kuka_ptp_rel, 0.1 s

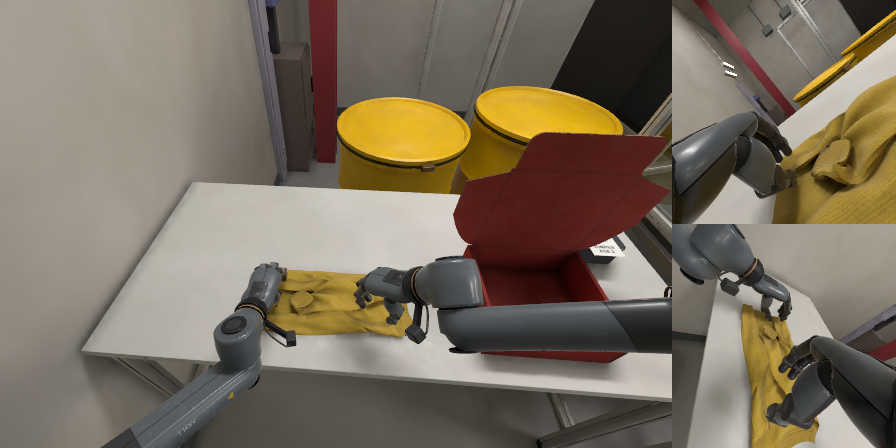R joints 67 65 -101 127 29 -31 52, 445 -41 96, 0 0 -100, 57 82 0, 48, tips 17 15 124, 26 79 125, 6 79 125, -15 79 121. L joints -12 35 -34 105 -50 -35 84, 514 197 34, 50 2 -87, -87 -3 -50, 21, tips 16 -28 124, 25 -66 125, 6 -66 125, -14 -65 121. Torso joints 713. Base. Head 7 46. Camera 130 10 670, 69 8 -72, 12 -99 0

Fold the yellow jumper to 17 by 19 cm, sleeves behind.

R: PTP_REL {A1 1.05, A2 -0.57, A3 -0.60, A4 -0.63, A5 1.42, A6 0.98, A7 -1.57}
R: GRIP(51.3)
R: SET_thumb({thumb_x -0.2, thumb_y -1.4, thumb_z 0.2})
R: SET_index({index_x 0.1, index_y 1.2, index_z 0.0})
R: SET_middle({middle_x 0.0, middle_y 1.3, middle_z 0.0})
R: SET_ring({ring_x -0.1, ring_y 1.2, ring_z 0.0})
L: PTP_REL {A1 0.12, A2 0.74, A3 -0.28, A4 1.23, A5 2.18, A6 -1.00, A7 -1.42}
L: GRIP(26.4)
L: SET_thumb({thumb_x 0.0, thumb_y 0.9, thumb_z 0.2})
L: SET_index({index_x 0.1, index_y -1.0, index_z 0.3})
L: SET_middle({middle_x 0.0, middle_y -1.1, middle_z 0.4})
